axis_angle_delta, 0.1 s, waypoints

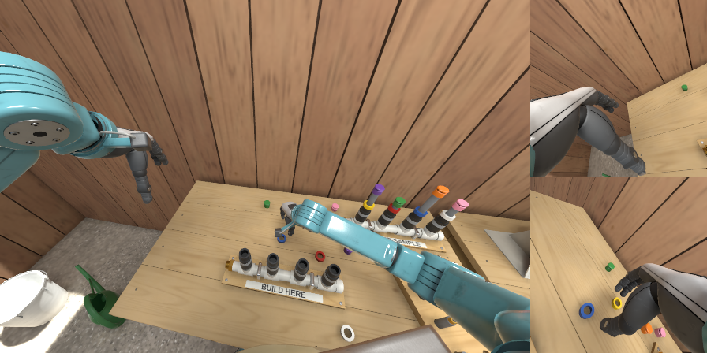R 463 -158 126, 0 0 -100, 100 2 0, 56, tips 15 11 124, 22 82 125, 4 83 126. L 441 172 439, 0 0 -100, -100 0 0, 96, tips 15 12 123, 21 -106 124, 4 -106 125. Base. Camera 122 -14 701, 72 -13 -68, -17 -98 0

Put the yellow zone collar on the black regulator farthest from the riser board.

right position: 5.6 -3.7 -4.0; rotation: -0.01 -0.11 -0.99 3.5; gripper: 5.7; thumb: 0.0 0.0 0.0; middle: 0.0 0.0 0.0
left position: 0.0 0.0 0.0
base: 0.0 0.0 0.0
